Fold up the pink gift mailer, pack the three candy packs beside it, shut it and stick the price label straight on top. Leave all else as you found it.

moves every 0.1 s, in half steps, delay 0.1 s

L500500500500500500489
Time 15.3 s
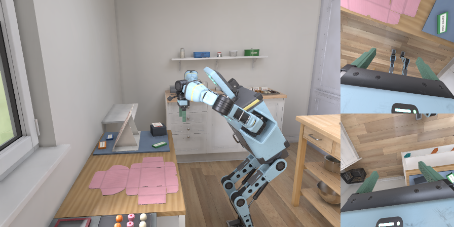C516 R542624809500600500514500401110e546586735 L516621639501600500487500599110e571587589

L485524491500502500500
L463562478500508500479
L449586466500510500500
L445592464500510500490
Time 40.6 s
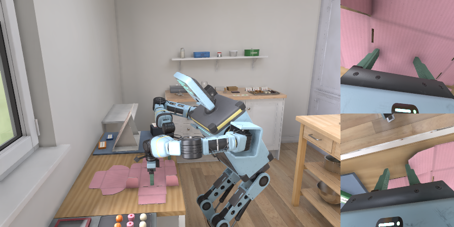C516 R493689640500600502507502400043e475613712 L469693575500600500494500600094e522621522

R497468457
R496480442 L502530499
R496494427
R498510416
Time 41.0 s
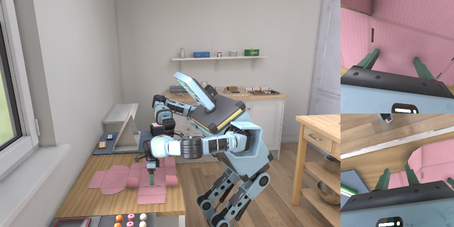C516 R494681634500600502507502400042e474607705 L469693575499600500494500600094e522621522

R501512426e488502426
R501522436e492508431
R500536444e493514439
R498546461
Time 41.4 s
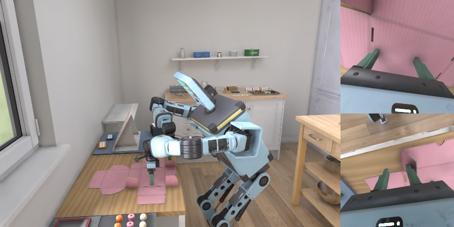C516 R495684617500600501507501400046e471609688 L469693575499600500494500600094e522621522

R497540477497500500508
R501492494
R503440508500500500514
R504418515
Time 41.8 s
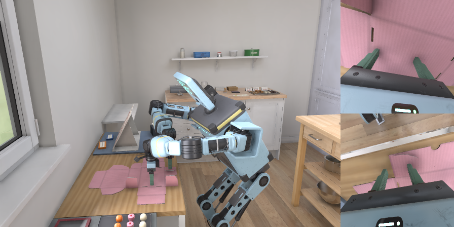C516 R495689612500600500507500400054e471611682 L469693575499600500494500600094e522621522

R503422513
R501454507e510470513
hold
hold
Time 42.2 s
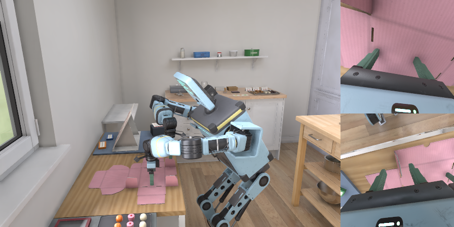C516 R496673614500600500507500400061e473603687 L469693575499600500494500600094e522621522

R497502500
hold
hold
R496502501
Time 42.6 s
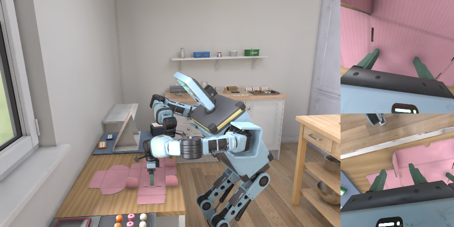C516 R496673614500600500507500400061e473603687 L469693575499600500494500600094e522621522

R493502501
hold
hold
hold
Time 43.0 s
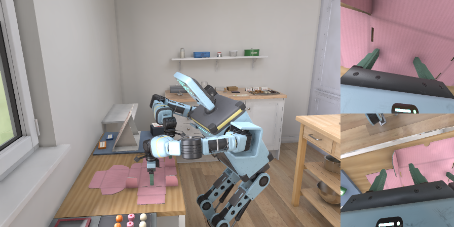C516 R496673615500600500507500400061e473603687 L469693575499600500494500600094e522621522

R501522502499502508494
R505542504499502518500
R508548504498502524494
R505544504499502521494
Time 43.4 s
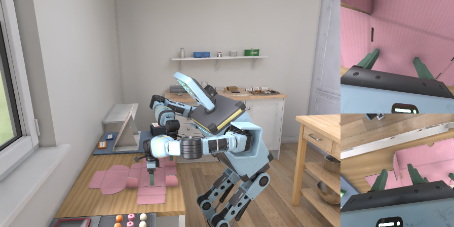C516 R497679615491600500506500400052e473603685 L469693575499600500494500600094e522621522

R501526502499500511494
R500508500500500503494
R497502500500500500494
R497502500500500500494
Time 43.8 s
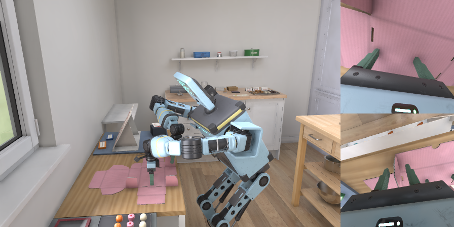C516 R498684616483599499505500400040e473604681 L469693575499600500494500600094e522621522

R497502500500500500494
R497500500500500500494
R497500500500500500494
R497502500500500500494
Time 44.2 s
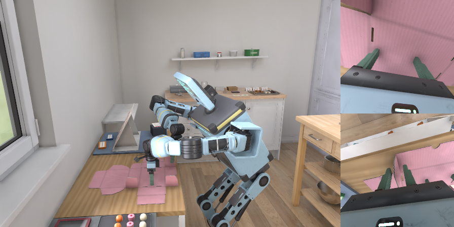C516 R498684616483598499505500400028e473604681 L469693575499600500494500600094e522621522

R496502498500500500494
R496502498500500500494
R497502500499500498494
R497502500500500497494
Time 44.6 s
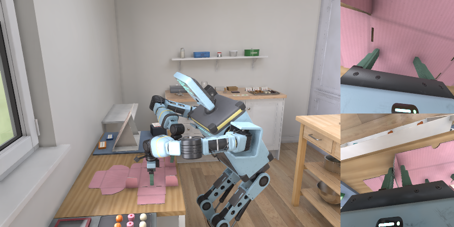C516 R498684616482598499505500400016e473604681 L469693575499600500494500600094e522621522

R497500500502500499494
R497500500500500500495
R497502500500500500497
R497502500500500500497
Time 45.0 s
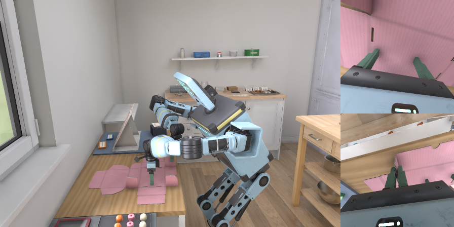C516 R498684616483599499505500400004e473604681 L469693575499600500494500600094e522621522

hold
R496500501501500494500
R486494501504500472500
R476486501504500446497
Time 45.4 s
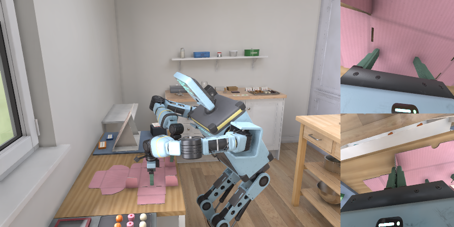C516 R497683615487599499505500400003e473604682 L469693575499600500494500600094e522621522

R468486502503500435500
R466490501503500435500e490554526
R462494499505500438504
R457500500504500446500
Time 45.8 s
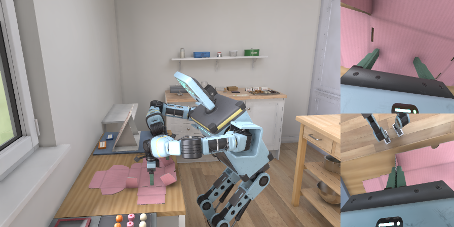C516 R492679615535594501505499400002e470614691 L469693575499600500494500600094e522620522

R452508500503500465500
R447514500502500486500
R444524500502500499500
R444532500
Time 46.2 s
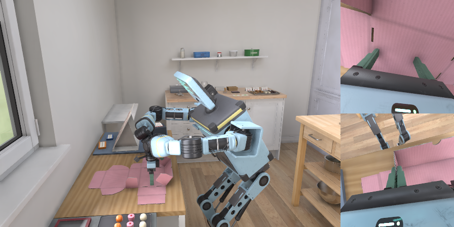C516 R483679615557582502505499400003e469624688 L469693575499600500493500600095e522620522

R452540500
R457544500
R468542502
R478536502
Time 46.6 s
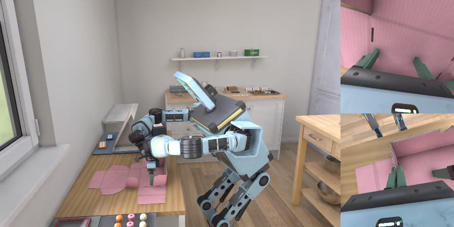C516 R474685614557582502505499400003e469628685 L469693575499600500493500600095e522620522

R486526501
R491520502501498502523
hold
hold
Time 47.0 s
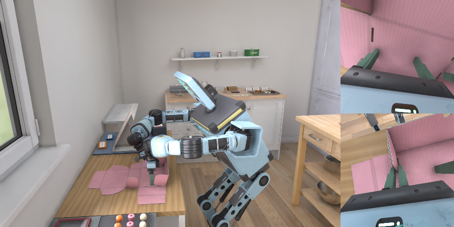C516 R472689615557582503505500400016e469630684 L469693575499600500493500600095e522620522

R499502498500500503500
R494500499499500506503
R480496503499500528500e501462517
R463490508497500555504
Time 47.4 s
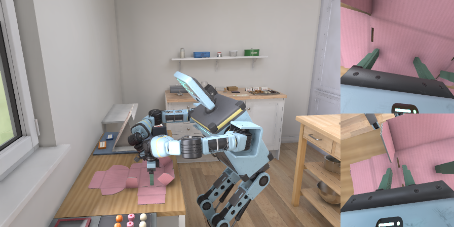C516 R471690615552585503505500400029e469630684 L469693575499600500493500600095e522620522

R453484514497500568500
R446484519497500565504
R445492530498500547500
R443500544500500526505
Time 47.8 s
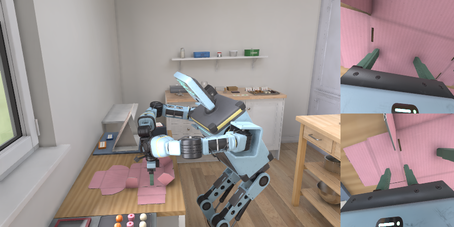C516 R461686618507600500505500400037e470617692 L469693575499600500493500600095e522621522

R435508563e508498549
R429514575500500503504
R430516577500500500500
R440518567
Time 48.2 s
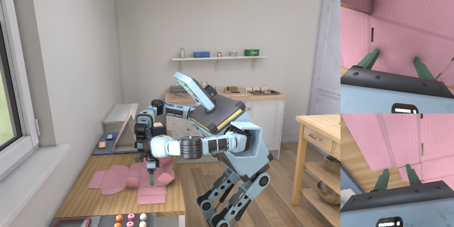C516 R447688633500600500505500400046e472616703 L469693575499600500493500600095e522621522

R462530539
R484540512
R494528499
hold
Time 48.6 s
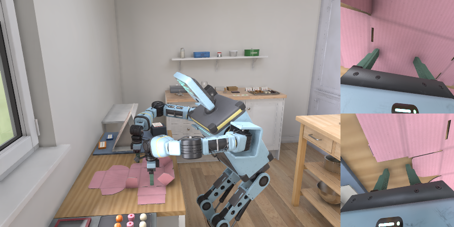C516 R441694640500600500505500400045e472620708 L469693575499600500493500600095e522621522

hold
R493506488
R490504477500498500500
R493490478
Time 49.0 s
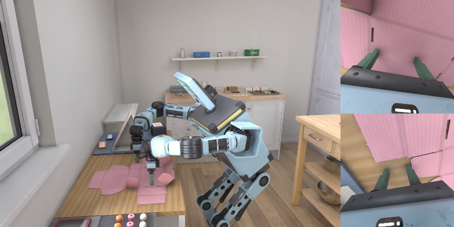C516 R440694639500600500505500400045e472621707 L469693575499600500493500600095e522621522

R496472485
R497458480e501474489
R498458474
R497464467
